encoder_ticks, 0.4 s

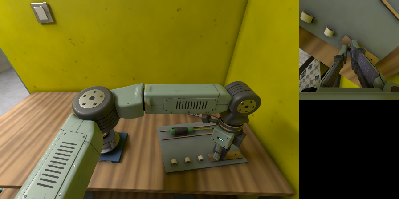R joints -16 103 92 89 77 89 -133, 714 -271 39, 0 0 -100, 87 -49 0, 7. Torso joints 608. Base. Camera 359 -165 511, 75 30 -58, 33 -94 -6
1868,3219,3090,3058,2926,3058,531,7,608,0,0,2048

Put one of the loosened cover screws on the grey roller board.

1862,3218,3090,3068,2926,3056,528,0,608,0,0,2048
